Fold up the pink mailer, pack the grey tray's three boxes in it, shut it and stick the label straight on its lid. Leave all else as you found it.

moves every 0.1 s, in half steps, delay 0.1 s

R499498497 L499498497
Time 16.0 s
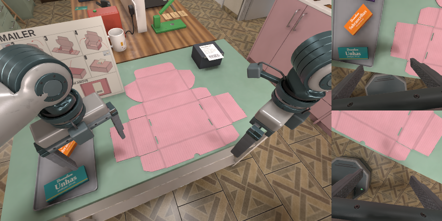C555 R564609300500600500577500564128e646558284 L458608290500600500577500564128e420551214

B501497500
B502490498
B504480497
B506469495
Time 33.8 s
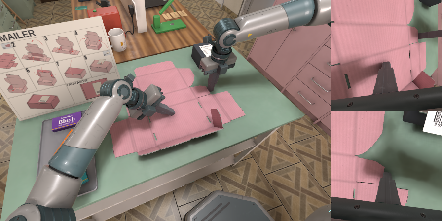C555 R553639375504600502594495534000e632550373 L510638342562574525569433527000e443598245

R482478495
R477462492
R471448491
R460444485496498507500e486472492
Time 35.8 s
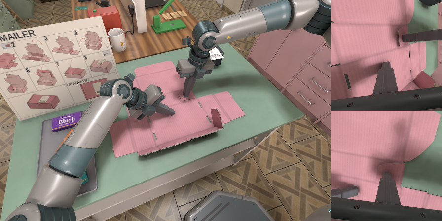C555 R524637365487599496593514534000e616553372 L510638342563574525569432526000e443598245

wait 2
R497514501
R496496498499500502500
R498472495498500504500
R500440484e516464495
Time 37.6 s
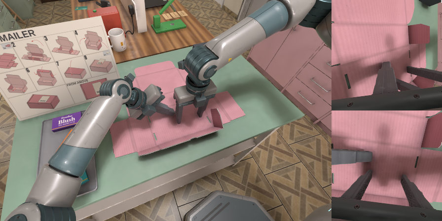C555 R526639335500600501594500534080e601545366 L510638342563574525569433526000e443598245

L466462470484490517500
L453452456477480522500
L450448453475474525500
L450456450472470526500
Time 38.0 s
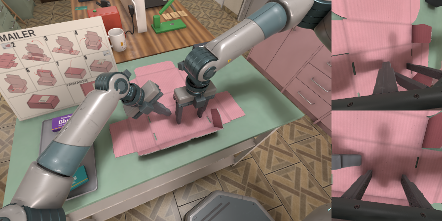C555 R526639335500600501594500534080e601545366 L504631336553582522572443539000e440589243

L450460450472470526500e484422487
L451462448472470526500
L454462446473468524500
L462466443474466522500
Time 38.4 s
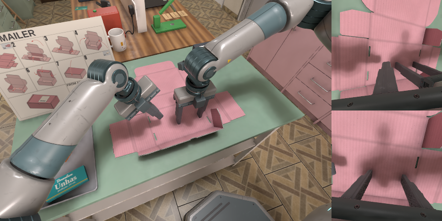C555 R526639335500600501594500534080e601546366 L496625328538591517571460559000e438577240

L470470443474464522500
L478474440477462522500
L485476440480462521500
L490480438482460520500
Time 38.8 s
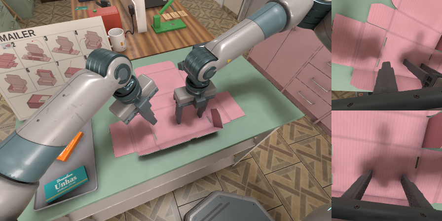C555 R526639335500600501594500534080e601546366 L492620319523597511560477577000e437569238

L496482436485460519500
L498484436485458519500
L500486436485458519500
L499488434484458517500
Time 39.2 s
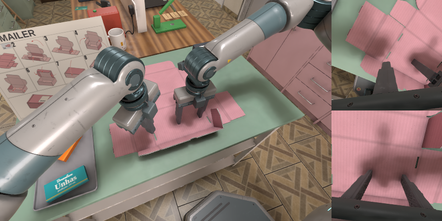C555 R526639335500600501594500534080e601546366 L491618308510599507542489590000e436563235

L499492431485456515500
L497498426489456512500
L494506422490454510500
L491518420493454505500
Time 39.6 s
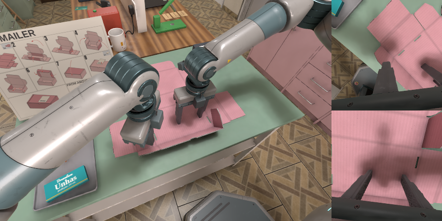C555 R526639335500600501594500534080e601546366 L491617297501600502520498598000e435559232

L487530423496452503500e483504439
L479552438497454501500
L473572458498458499500
L471578478498466499500
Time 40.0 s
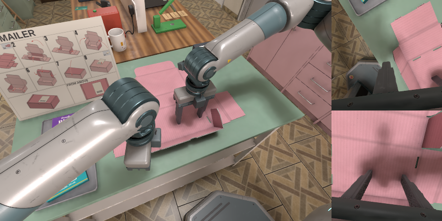C555 R526639335500600501594500534080e601546366 L488624286500600500494500600000e433561222

L473568490500474500500
L483544498
hold
L497508501500498500500
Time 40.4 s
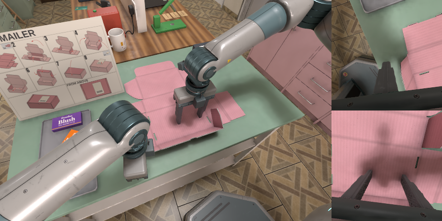C555 R526639335500600501594500534080e601545366 L485633285500600500482500598000e432567219

hold
hold
hold
L494498519
L488496539500504500500
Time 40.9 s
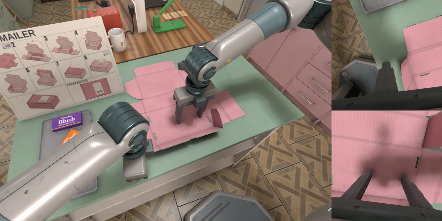C555 R526639335500600501594500534080e601545366 L485633285500600500482500598000e432567219

L482488558499512502500
L480480566499522502500
L484474568500532500500
L491474568501540498500
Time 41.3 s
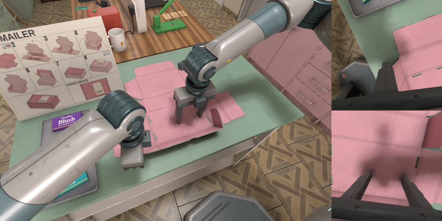C555 R526639335500600501594500534080e601545366 L482631293500600500489500599000e433566226

L501478566502546496500
L511480560503548495500
L521482557506548494500e515492544
L529486552507548492500
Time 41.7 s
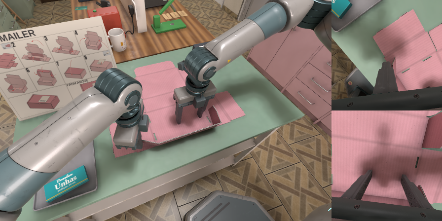C555 R526639335500600501594500534080e601545366 L482627304502600500514500599000e435565233

L536490547507548492500
L541492542507548490500
L543496534507548490500
L546498529509548491500
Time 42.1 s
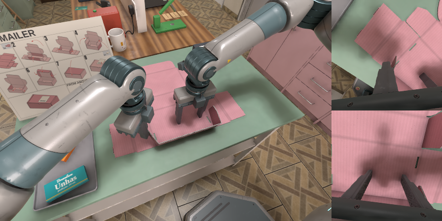C555 R526639335500600501594500534080e601545366 L487626311507600502540495591000e437565239

L548500521509548491500
L548504517509548491500
L550506509511548492500
L552510501510548494500
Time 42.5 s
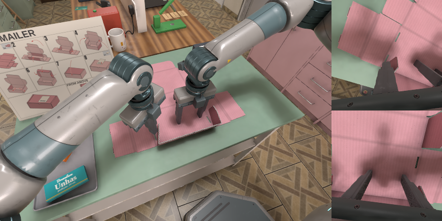C555 R526639335500600501594500534080e601545366 L495626315513599504563489577000e439568243

L553512490509548496500
L552514480508548498500
L548516474507544499500
L541518470506538501500e501510503
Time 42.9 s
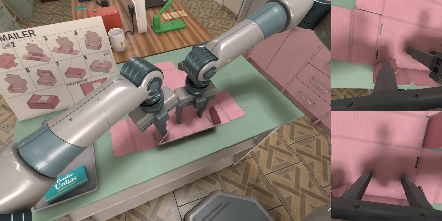C555 R526639335500600501594500534080e601545366 L503628313516599506581484557000e439571244

L528514477504526500500e500506500
L513508489503516499500
L496498512503510499500
L480492532504512497500
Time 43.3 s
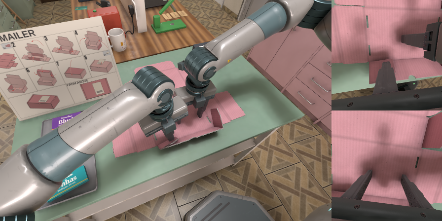C555 R526639335500600501594500534080e601545366 L508630310516598506588483544000e439571244

L462486554504514497500
L445484568503516499500
L426488574501512503500
L408492573499508506500
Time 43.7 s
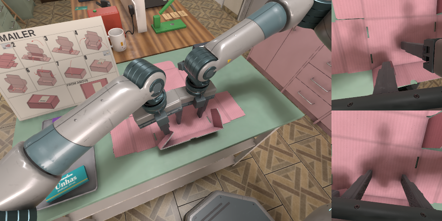C555 R526639335500600501594500534080e601545366 L501628318518598506591481536000e440571246

L395500568498504512500
R501524498 L386508563496502516500
L382516559494500519500e516486529
L377522554493500521500
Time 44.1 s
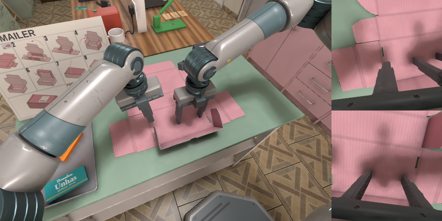C555 R526639335500600501594500534080e601545366 L485628329513599504593487534000e442570250

L382524550495500522500
L387524546495498522500
L405522537497498519500
L425518530496498516500
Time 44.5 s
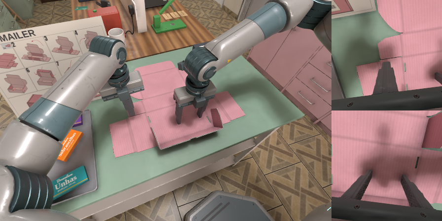C555 R526639335500600501594500534080e601545366 L466632337502600500594498534000e445569256

L454510518
L476506510499500506500
hold
hold
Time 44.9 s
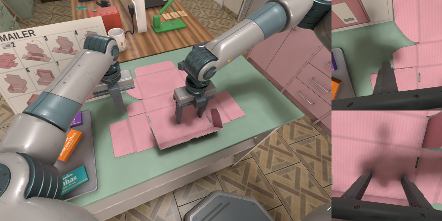C555 R526639335500600501594500534080e601545366 L459633340497600498594503535000e447569258

hold
L502512501
L505526503
L507536504502500501500
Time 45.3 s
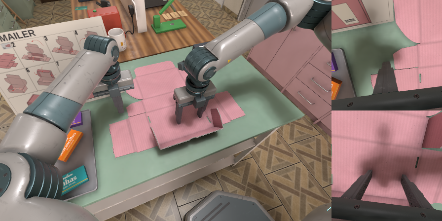C555 R526639335500600501594500534080e601545366 L459635341497600498594504535000e447570258

L509536505
L519526508
L527514510e509504514
L525506509
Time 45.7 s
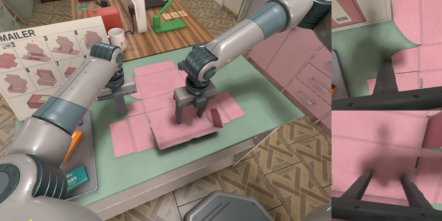C555 R526639335500600501594500534080e601545366 L461639341496600499594504535000e447572259

L519504508
L515504506501502498500
hold
hold
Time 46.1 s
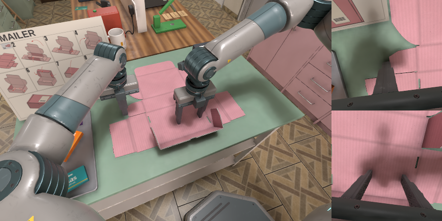C555 R526639335500600501594500534080e601545366 L461639342495600499594505535000e448572259

L515490506
L517476507
L523460508
L529450509
L539446512501502494500
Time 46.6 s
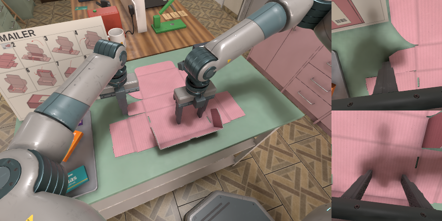C555 R526639335500600501594500534080e601545366 L463635342495600499594505534000e448569260

L544446515503500490500
L556456519504500488500
L563468523505500487500
L571486525505500487500
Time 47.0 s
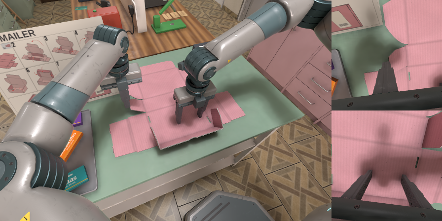C555 R526639335500600501594500534080e601545366 L467627344497600500594503534000e450565262

L573502526504500488500e518506526
L566506524504500488500e518508526
L565510524504500488500e517510523
L561522522504500488500
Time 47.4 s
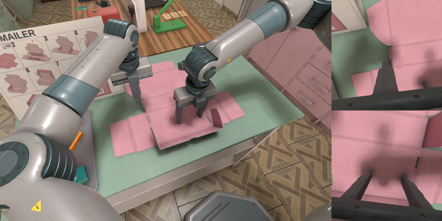C555 R526639335500600501594500534080e601545366 L479626348504600502594496534000e453567266

L556532519504500488500
L548544517504500488500
L540552515504500488500
L528554511
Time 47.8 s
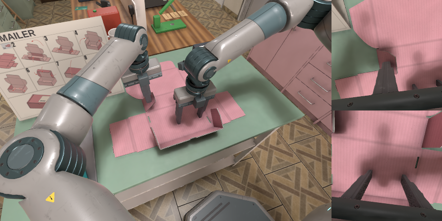C555 R526639335500600501594500534080e601545366 L488631351510599504593489534000e454571268

L519554506
L510538503501500498500
L504518500
L505496498501500498500
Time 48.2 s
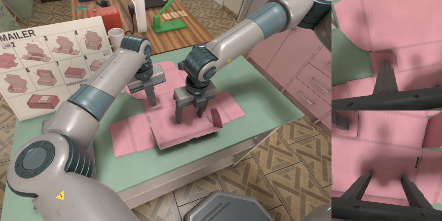C555 R526639335500600501594500534080e601545366 L490637352512599505593487534000e454575269

L506470497500500496500
Re496514503 L506438494500494496500e496466495
L499410493500486496510
L492410489497474496508
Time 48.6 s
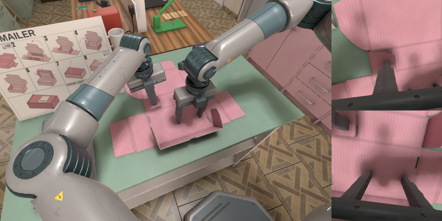C555 R526639335500600501594500534080e601545366 L491632352514599506592485535000e454571268

L483424489495462497519
L481444490493454496500
L476458489492452498528
L478470490492450498500
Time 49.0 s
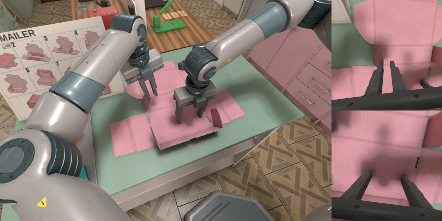C555 R526639335500600501594500534080e601545366 L489620350515599506583484554033e453565266

L478476490493450501514
L480480491493450501500
L481486492492452502513e498480492
L483488493492452502500
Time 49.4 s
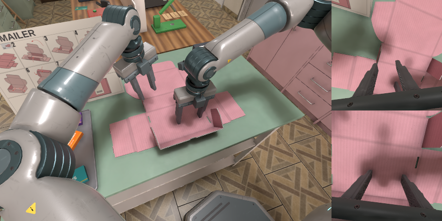C555 R526639335500600501594500534080e601545366 L485616349513599506565487575061e452563265

L487492495494452503511
L489494494494450503500
L489498494494450503509
L489500494494450503500
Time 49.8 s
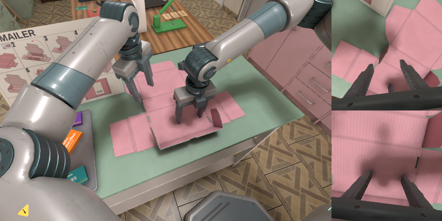C555 R526639335500600501594500534080e601545366 L483615348510599505542491590082e452560264

L491500495495450504508
L493502496495452504500
L496502495495452504508
L496504495495452504500
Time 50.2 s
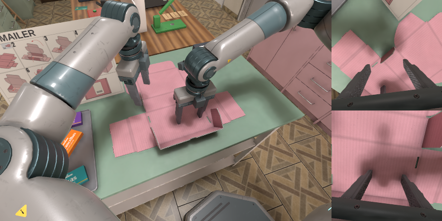C555 R526639335500600501594500534080e601545366 L482615347506600504516495599098e452559264

L496506495494450506507e505490503
L493506496494450506500
L495506497494452506515
L495506497495454504500
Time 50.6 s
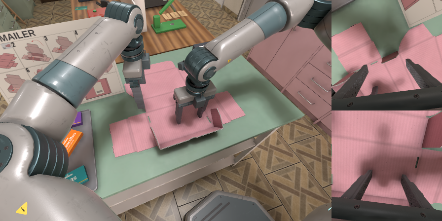C555 R526639335500600501594500534080e601545366 L481616346502600503488498599118e453557265

L496506495495458504500
L496504495496470503500
hold
hold
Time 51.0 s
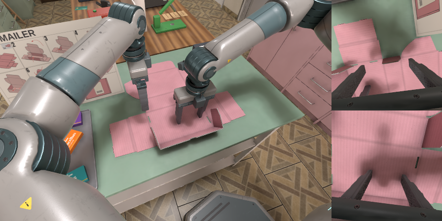C555 R526639335500600501594500534080e601545366 L480617346500600500467500594120e453557266

hold
hold
L500514500
L501532498
L500554496
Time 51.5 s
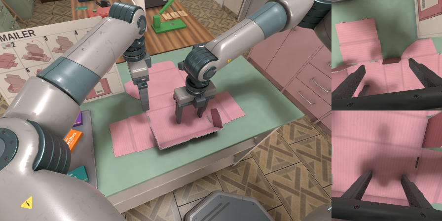C555 R526639335500600501594500534080e601545366 L480618346500600500466500594120e453558266

L501568494
L501566494e493536496
L502554492e495526497
L505524482498500499500e493510492
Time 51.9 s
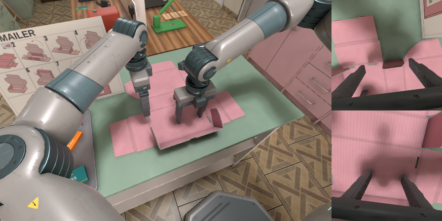C555 R526639335500600501594500534080e601545366 L480628345500600500466500594120e452564265

L511496472496500498500e492498489
L516468463493500496500e494484490
L516454458487500495500e501476498
L518452453481500492500
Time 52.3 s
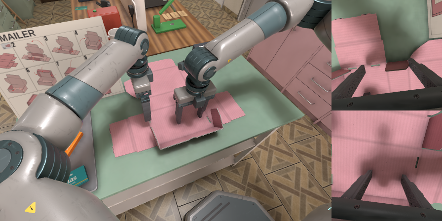C555 R526639335500600501594500534080e601545366 L482627341500600499466501594121e451562263

L521456445475500491500
L521464441473500490500
L523474437473500490500
L524492435485502494500
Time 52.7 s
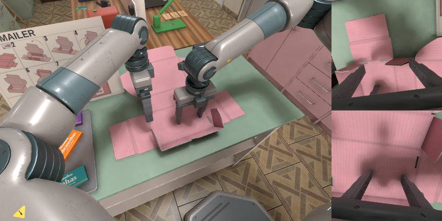C555 R526639335500600500594500534080e601545366 L485619334504599488466512593121e451558263

L522506439498500499500
L519522444510502503500
L515530456515500506500
L506532476512500504500
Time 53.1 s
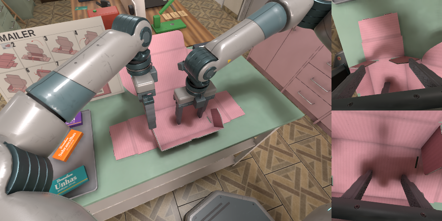C555 R526639335500600501594500534080e601545366 L488618325503600491466509594120e446558255

R500520500 L500532496508500502483
R500502500 L495534509506500501500
R502478501 L495534513508500502477
R505438503e516464495 L498534508505500503500
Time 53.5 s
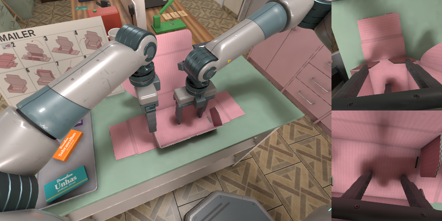C555 R526639335500600500594500534080e601545366 L488620325501600499466501594088e444559252

R511398506500500500487e532438492 L501528503502500501497
R523376512 L501528498
R538380518500500500476
R565402531
